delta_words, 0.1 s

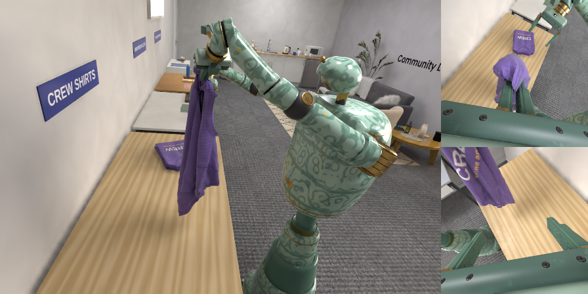R -61 399 1251, -17 78 -60, -96 1 29, 110. L -38 199 905, -27 71 65, 93 2 36, 7. Base. Camera 1781, 4 46 88, 100 -9 0

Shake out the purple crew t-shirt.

R up 7 L left 1 up 8 near 1 tipaway 0 close 2
